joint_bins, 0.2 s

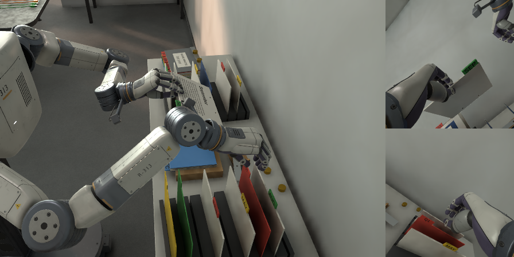R joints 73 29 -49 76 43 -63 22, 770 -175 232, 34 6 -94, 91 21 35, 10, tips 15 34 124, 21 59 126, 4 59 125, -13 60 122, -28 62 109. L joints 52 37 -72 128 -42 -83 68, 573 105 236, 92 16 -35, -38 13 -92, 0, tips 16 -40 124, 21 -54 126, 3 -52 124, -12 -50 121, -27 -48 109. Torso joints 571. Base. Camera 644 -739 818, -2 76 -65, 100 3 0

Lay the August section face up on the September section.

145 111 128 70 148 127 94 27 128 128 128 128 128 128 128 128 128 128 128 128 128 128 128 112 119 110 110 76 129 146 0 128 128 128 128 128 128 128 128 128 128 128 128 128 128 128 128 128 128 128
